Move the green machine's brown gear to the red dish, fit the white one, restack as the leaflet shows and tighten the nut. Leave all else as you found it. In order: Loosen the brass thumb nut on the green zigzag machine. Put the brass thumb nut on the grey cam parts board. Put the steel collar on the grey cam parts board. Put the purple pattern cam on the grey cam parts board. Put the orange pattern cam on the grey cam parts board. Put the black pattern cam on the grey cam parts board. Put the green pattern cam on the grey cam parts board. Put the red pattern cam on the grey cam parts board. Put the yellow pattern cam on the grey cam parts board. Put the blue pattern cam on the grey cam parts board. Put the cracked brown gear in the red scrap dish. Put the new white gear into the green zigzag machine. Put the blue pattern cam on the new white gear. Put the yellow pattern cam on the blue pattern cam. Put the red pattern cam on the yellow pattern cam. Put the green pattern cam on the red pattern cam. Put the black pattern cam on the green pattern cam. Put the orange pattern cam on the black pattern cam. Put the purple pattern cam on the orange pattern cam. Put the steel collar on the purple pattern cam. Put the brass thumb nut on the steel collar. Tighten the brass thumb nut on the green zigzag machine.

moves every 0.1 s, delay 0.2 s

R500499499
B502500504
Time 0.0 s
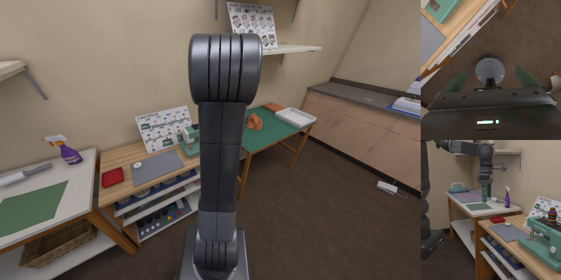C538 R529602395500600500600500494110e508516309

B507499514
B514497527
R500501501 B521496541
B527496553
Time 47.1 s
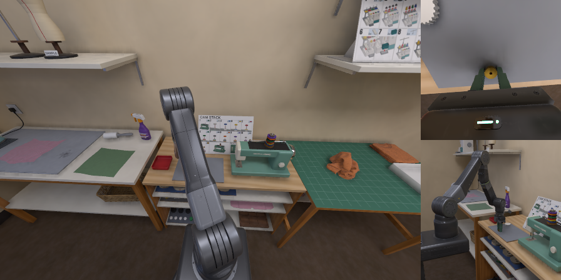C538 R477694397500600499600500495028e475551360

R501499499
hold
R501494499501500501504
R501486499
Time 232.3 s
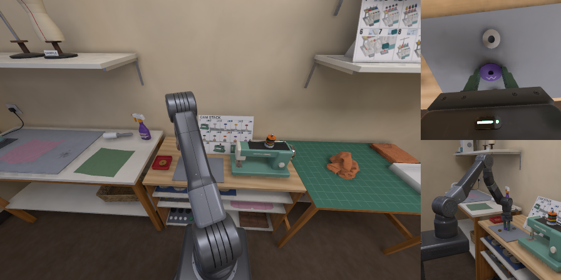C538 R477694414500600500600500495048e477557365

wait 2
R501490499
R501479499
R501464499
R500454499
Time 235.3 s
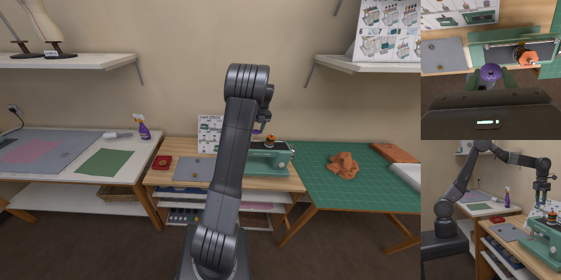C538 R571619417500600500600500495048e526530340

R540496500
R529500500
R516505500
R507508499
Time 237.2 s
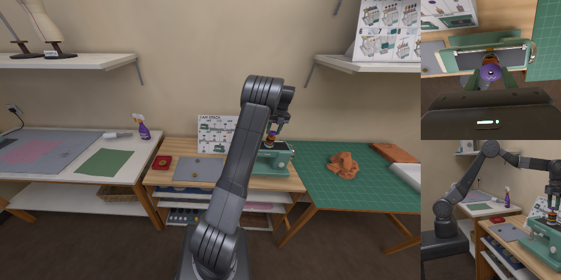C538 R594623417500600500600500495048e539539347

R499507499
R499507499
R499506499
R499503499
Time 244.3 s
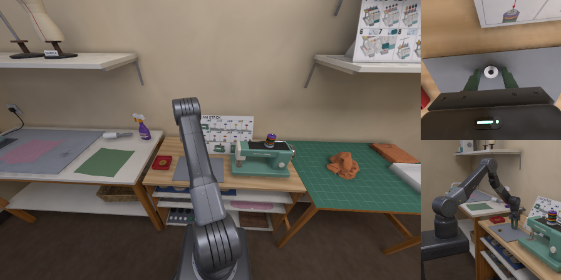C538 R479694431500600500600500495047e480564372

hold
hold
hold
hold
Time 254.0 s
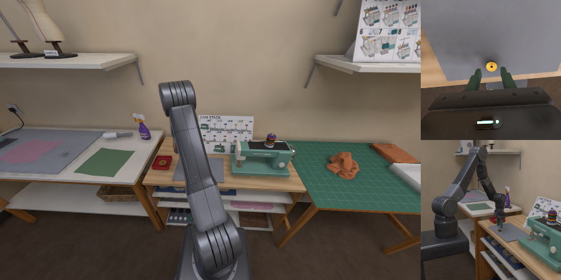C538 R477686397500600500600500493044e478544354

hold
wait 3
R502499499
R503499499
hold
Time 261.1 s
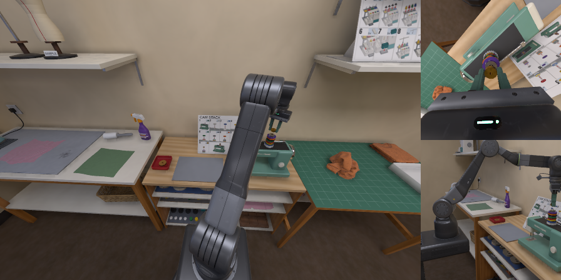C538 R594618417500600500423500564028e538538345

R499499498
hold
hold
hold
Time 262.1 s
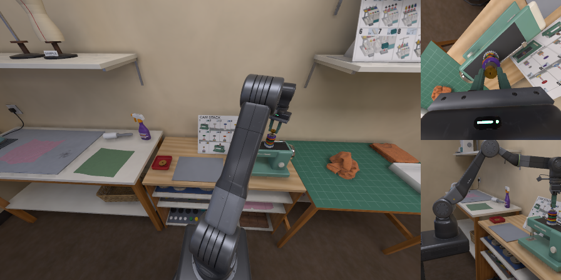C538 R594619417500600500423500563028e539538346

R499505500
R498505499
R499504499
R499503499
R499503499
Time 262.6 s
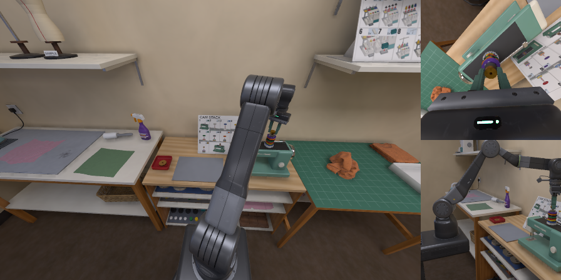C538 R593621417500600500423500563028e539539346

hold
hold
R499501499501511500500
R499501499501525500500
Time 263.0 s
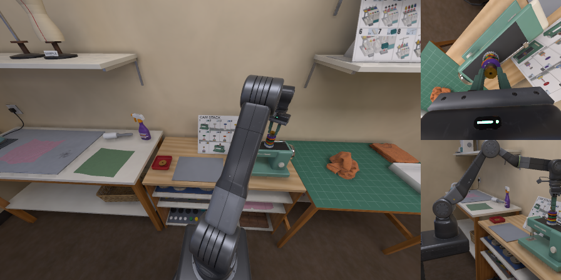C538 R594622418500600500423500563028e539539347

R499501499500538500500
R499501500500547500500
R499501500500552500500
R498501500500553500500
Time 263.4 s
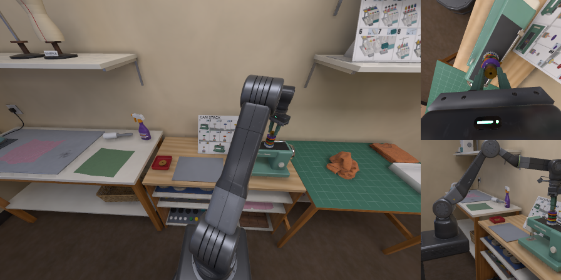C538 R594622418500600500464500593028e539539347

R498501500500553500500
R499501500500553500500
R499501500500553500500
R499501500500553500500
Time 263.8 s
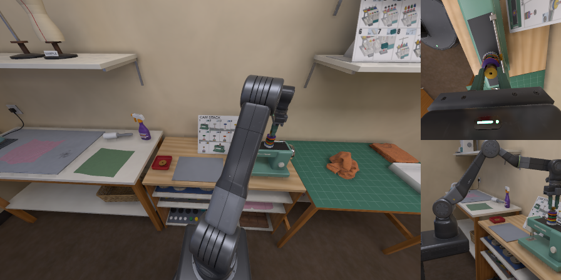C538 R594622418500600500540500592028e539539347

R499501500500553500500
R499501500500552500500
R499501501500552500500
R499501501500553500500
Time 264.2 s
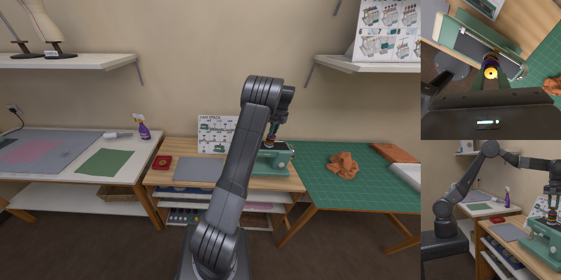C538 R594622418500600500589500546028e539539347

R499501501500553500500
R499501501500553500500
R499501501500553500500
R499501501500553499500
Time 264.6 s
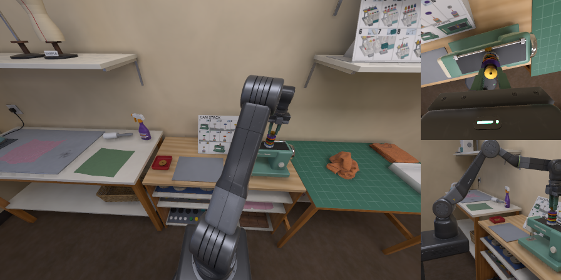C538 R594622418500600500596500471028e539539347

R500501501500553499500
R500501500500553500500
R500501500500553499500
R500501500500553499500
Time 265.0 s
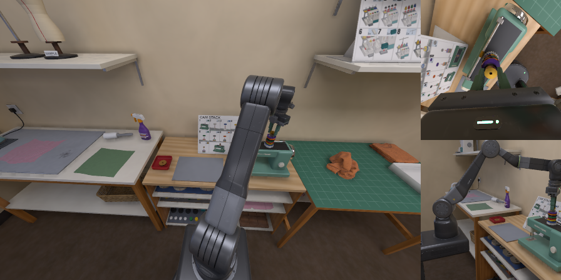C538 R594622418499600500538500408028e539539347

R500501500500553500500
R500501500500552500500
R500501500500552499500
R500501500500553500500
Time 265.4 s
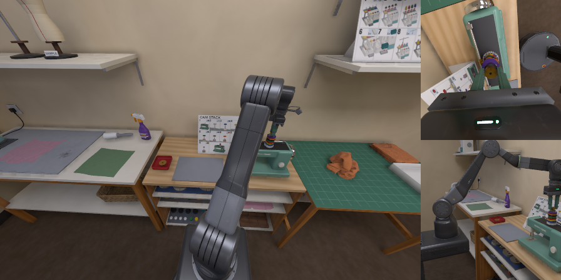C538 R594622418499600500463500407028e539539347

R500501500500553500500
R500501500500553500500
R499501499500553500500
R499501499500551500500
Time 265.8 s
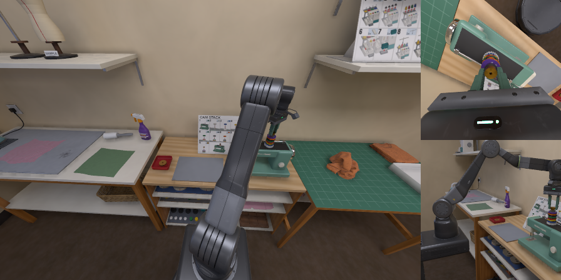C538 R594622418500600500413500451028e539539347

R499501499500543500500
R499501499500533500500
R499501499500518500500
R499501499500507500500
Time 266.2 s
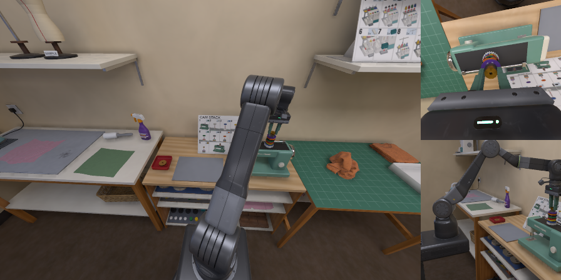C538 R594622418500600500402500522028e539539347

hold
hold
R499501499500500500510
R499501499500500500509
hold
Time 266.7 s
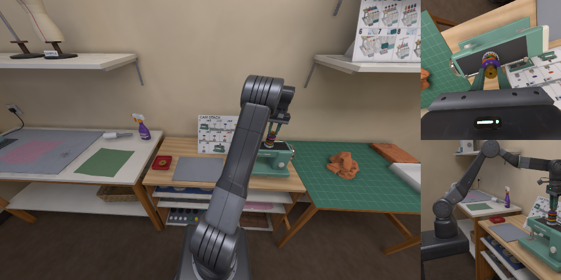C538 R594622418500600500404500528028e539539347

hold
R499499499500498500500
R499499499500487500500
R499499499500474500500
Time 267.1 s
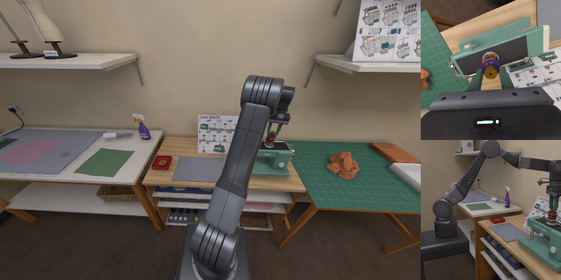C538 R594623418500600500404500528037e539539347

R499499499500461500500
R499499499500451500500
R499499499500446500500
R499498499500445500500
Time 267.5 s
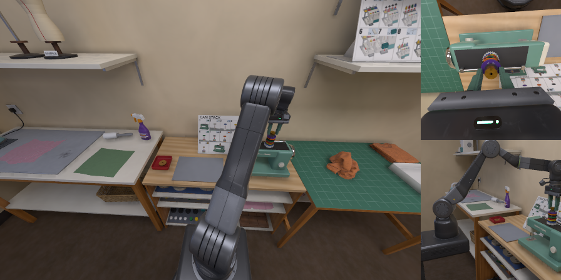C538 R594623418500600500401500483037e539539347

R498499499501446500500
R498499499501446500500
R499499499500445500500
R499499499500445500500
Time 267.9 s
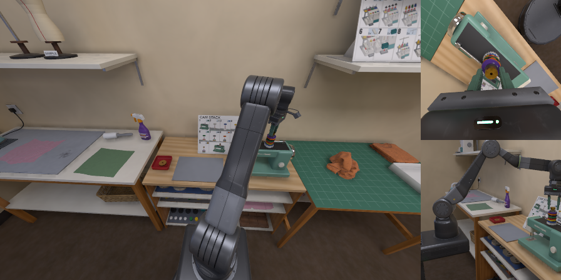C538 R593623418500600500445500417037e539539347

R499499499500446500500
R499498499500446500500
R499499499500445500500
R499499499500445500500
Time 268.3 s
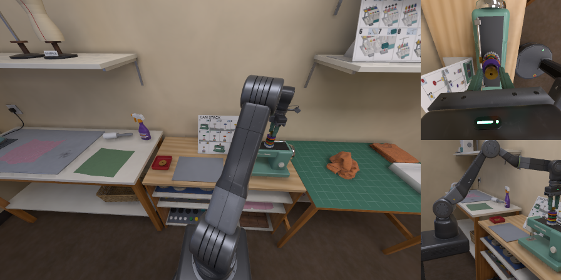C538 R594623418500600500513500401037e539539347

R499499499500445500500
R499499499500445500500
R499499499500446500500
R499499499501446500500
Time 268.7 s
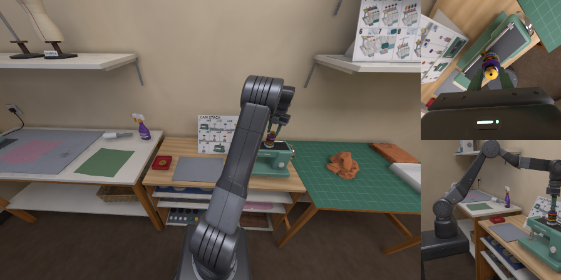C538 R594622418500600500581500442037e539539347

R499499499501445500500
R499499499500445500500
R499499499500445500500
R499499499500446500500
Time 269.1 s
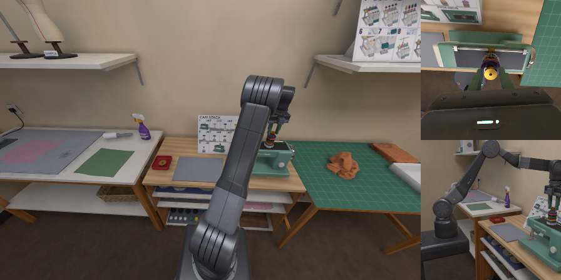C538 R594622418499600500598500519037e539539347

R499498499500446499500
R498498499501445499500
R498499499501445500500
R499499498500446500500
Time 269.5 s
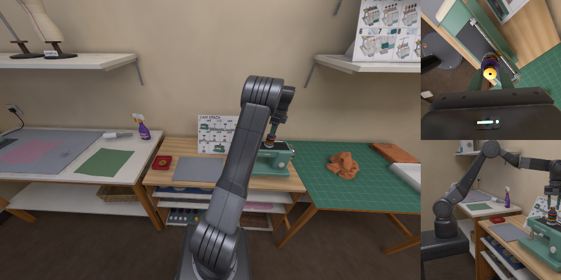C538 R594622418500600500545500590037e539539347

R499499499500446500500
R499499499500447500500
R499499499500455500500
R499499499500467500500
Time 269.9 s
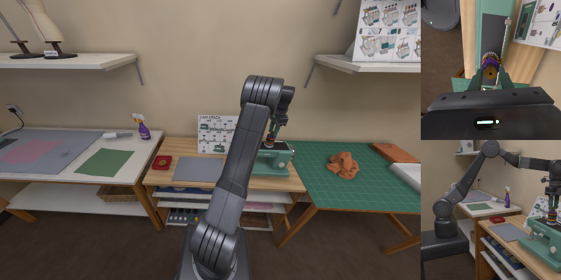C538 R594622418500600500475500597037e539539347

R499499499500482500500
hold
R499499499501499500500
R499499499501500500463
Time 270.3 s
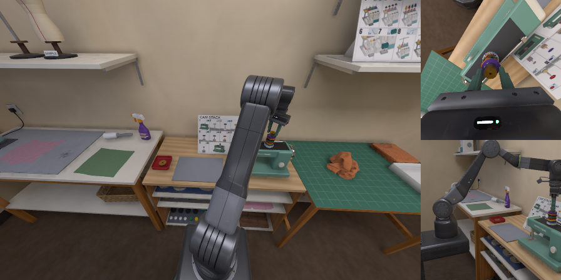C538 R594622418500600500431500573037e539539347

hold
hold
hold
hold
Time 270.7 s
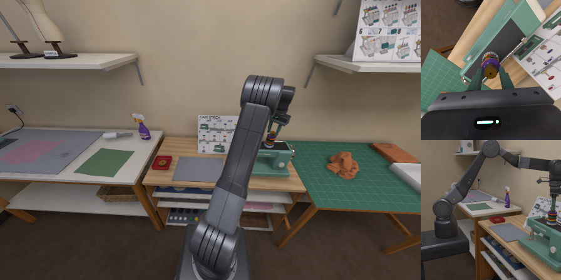C538 R594622418500600500431499572036e539539346

hold
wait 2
R499499499500512500500
R499499499500527500500
R499499499500540500500
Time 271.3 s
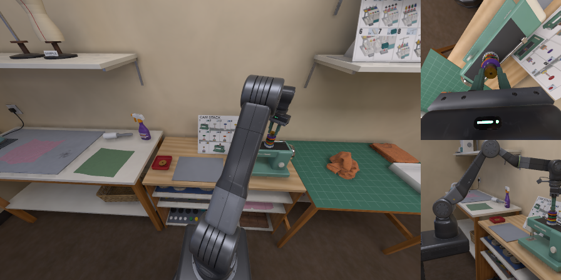C538 R594622418500600500431499572027e539539346

R498499499499549500500
R498499500499554500500
R498499500500555500500
R498499500500554500500
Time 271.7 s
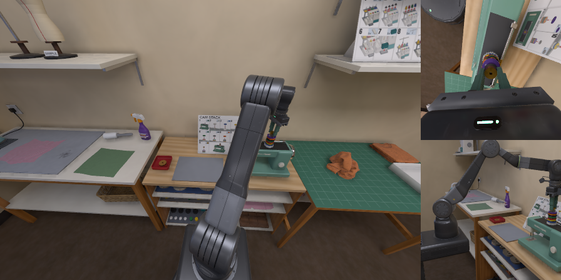C538 R594622417500600500489500599027e539539347

R499499500500554500500
R499499500500555500500
R499499500500555500500
R499499500500555500500
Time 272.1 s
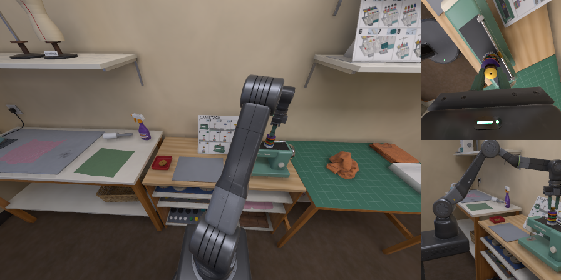C538 R594622417500600500565500576027e539539347

R499499501500555500500
R499499501500554500500
R499499501500554500500
R499499501501555500500
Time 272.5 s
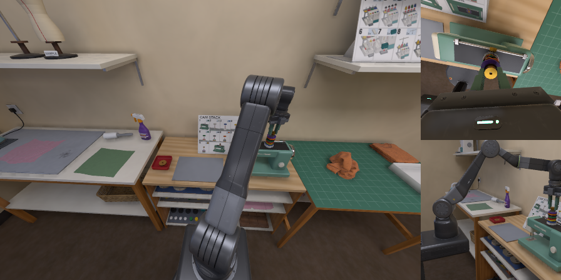C538 R594622417500600500599500515027e539539347

R499499501501555500500
R499499501500555500500
R500499501500555500500
R500499500501554499500
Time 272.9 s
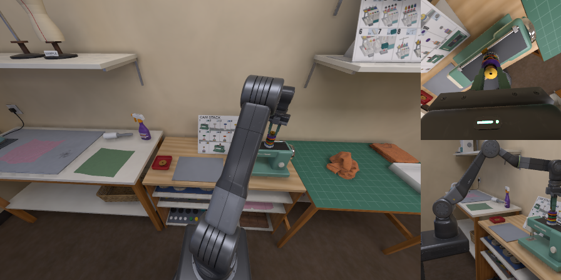C538 R593622417499600500572500431027e539539347

R500499500500554499500
R500499500500555499500
R500499500500555500500
R500499500500555500500
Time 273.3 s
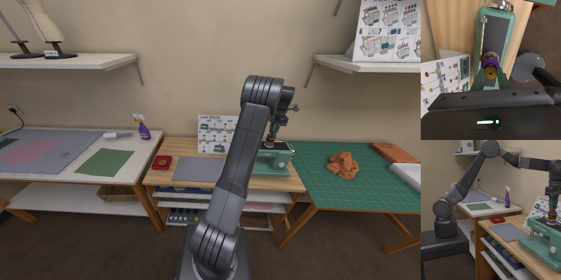C538 R594622417500600500509500400027e539539347

R500499500500555499500
R500499500500554499500
R500499500500554500500
R500499499500555500500
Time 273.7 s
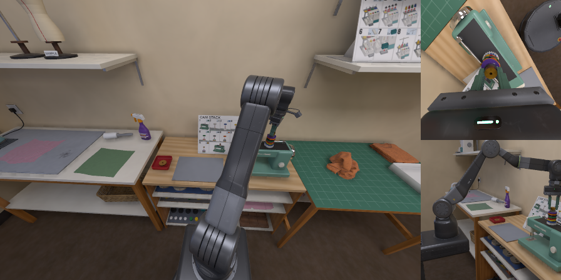C538 R594622418500600500433500425027e539539347

R499499499500553499500
R499499499500545499500
R499499499500534500500
R499499499500518500500
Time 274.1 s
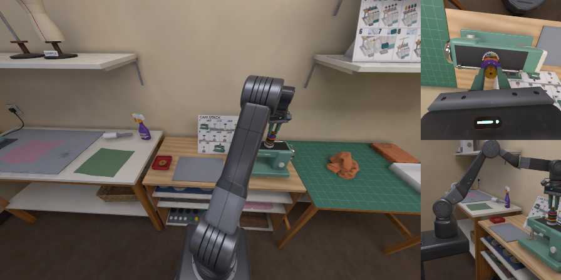C538 R594622418500600500400500496027e539539347

R499499499500506500500
hold
hold
R499499499500500500510
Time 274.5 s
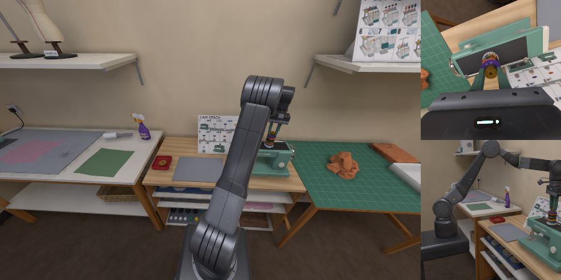C538 R594622418499600500404499528027e539539347

hold
hold
hold
R499499499500498500500
R499499499500487499500
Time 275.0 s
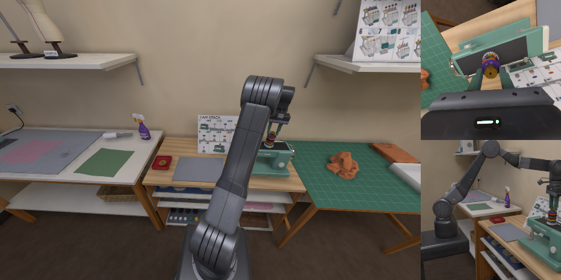C538 R594622418499600500404499528037e539539347

R499499499501475499500
R498499499501461500500
R499498499500451500500
R499499499500447500500
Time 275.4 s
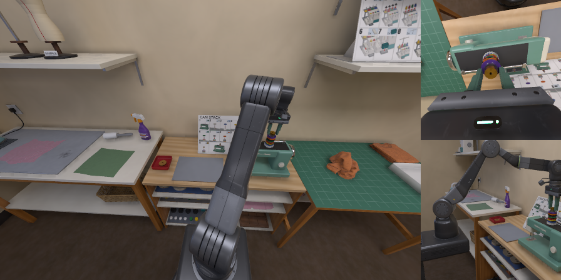C538 R594622417500600500400500502037e539539347

R499499499500446500500
R499499499500445500500
R499499499500445500500
R499499499500446500500
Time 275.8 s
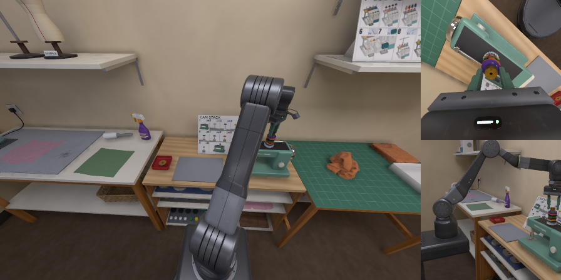C538 R594622418500600500429500430037e539539346

R499499499500446500500
R499499499500445500500
R499499499500445500500
R499499499500446500500
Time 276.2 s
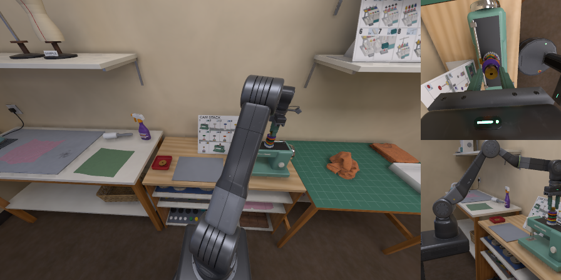C538 R594622418500600500512500401037e539539347

R499499499500446500500
R499499499500446500500
R498499499500446500500
R498499499500445500500
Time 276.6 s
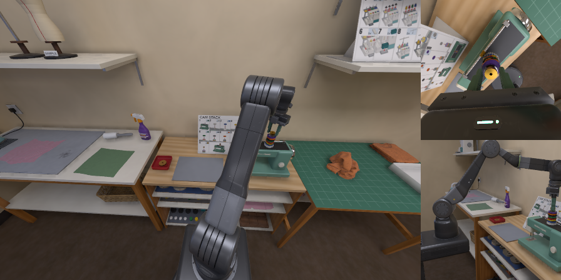C538 R594622418500600500580500440037e539539347

R499499499500445500500
R499499499500446500500
R499499499501446500500
R499499499501445500500
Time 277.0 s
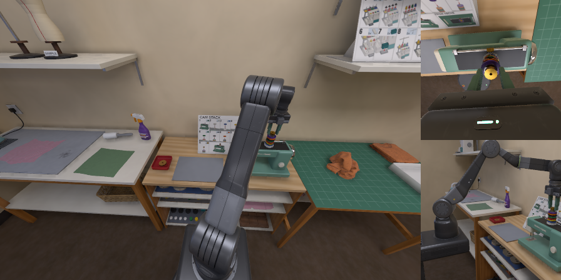C538 R594622418500600500600500508037e539539347

R499499499500445500500
R499499499500446499500
R499499499500446500500
R499499499500446500500
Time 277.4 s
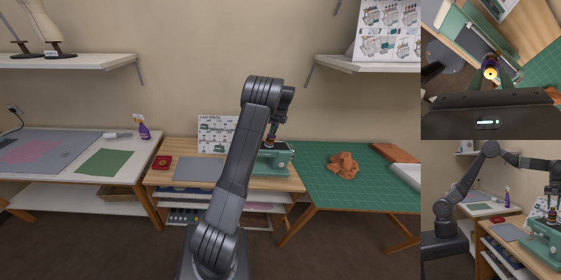C538 R594623418500600500555500584037e539539347

R499499499500446500500
R499499499501445500500
R499499499501447500500
R499499499500456500500
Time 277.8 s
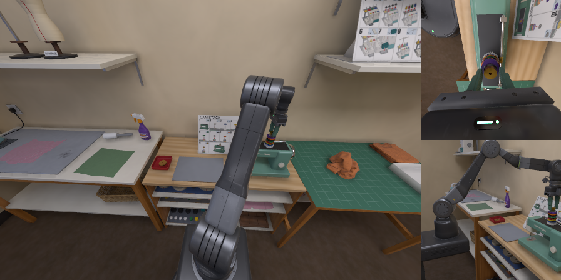C538 R594622418500600500477500597037e539539347

R498499499500467500500
R499499499500481500500
hold
R499499499
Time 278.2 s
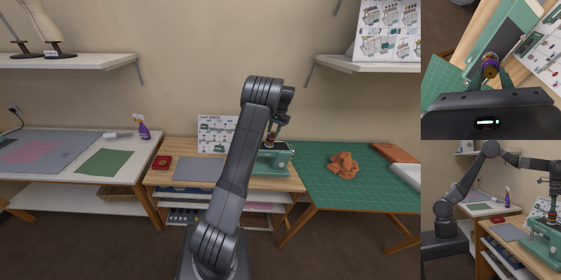C538 R594623418499600500434500575037e539539347

R498499499501501500463
hold
R499499499500500500500
hold
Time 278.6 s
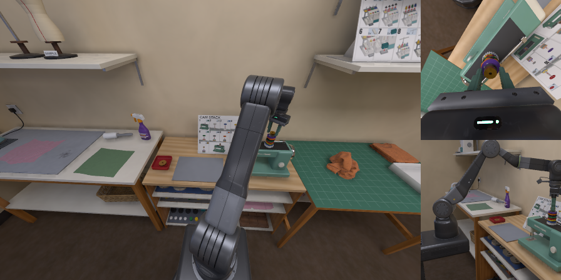C538 R593622418499600500432499574037e539539347

hold
hold
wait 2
R499499499500512500500
R499499499500527500500
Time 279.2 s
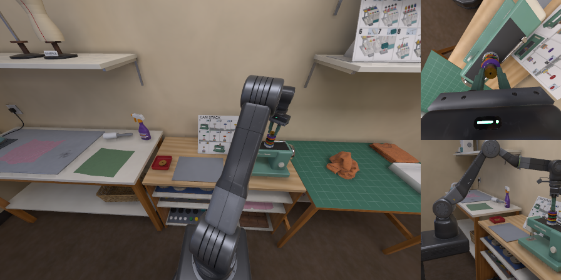C538 R594622418499600500432500574027e539539347

R499499499500540500500
R499499500500549499500
R498499500500553499500
R498499500500554500500
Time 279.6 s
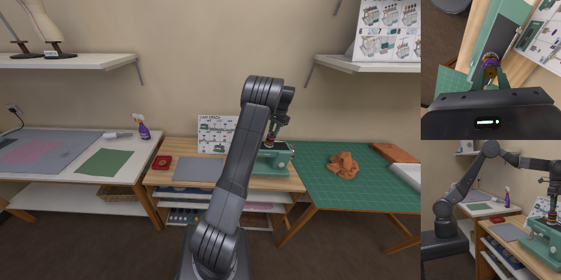C538 R594622417499600500462500593027e539539347

R498499500500555500500
R498499500500555500500
R499499500500554500500
R499499500500554500500
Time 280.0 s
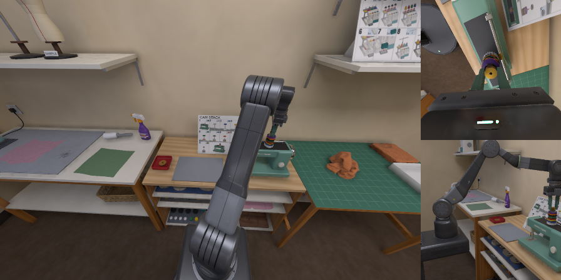C538 R594622418500600500540500591027e539539347

R499499500500555500500
R499499501500555500500
R499499501500554500500
R499499501500554500500
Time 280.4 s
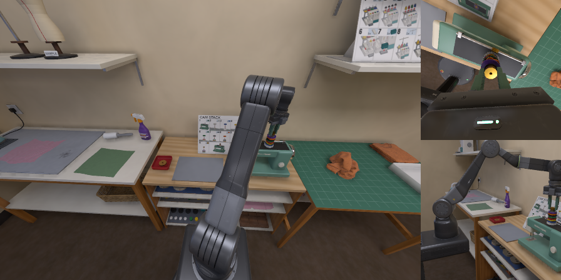C538 R594623417500600500597500524027e539539347

R499499501500555500500
R499499501500555500500
R499499501500554500500
R500499501500554499500
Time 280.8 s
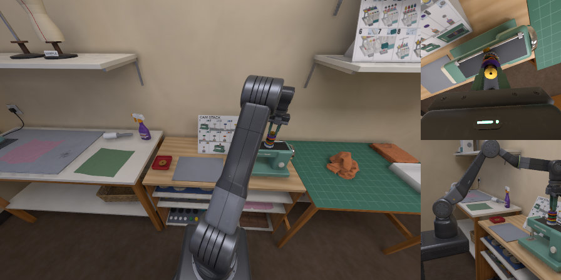C538 R594623417500600500589500454027e539539347

R500499500500555499500
R500499500500555499500
R500499500500554499500
R500499500500554499500
